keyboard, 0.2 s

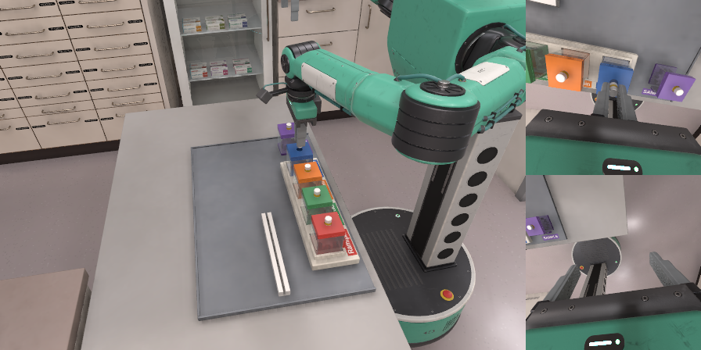R 64 399 1199, 0 100 0, -19 0 98, 110. L 72 581 800, 0 100 0, -17 0 99, 13. Base. Camera 716, -2 66 75, 100 3 0

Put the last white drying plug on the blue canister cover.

L> d1 f3 x5
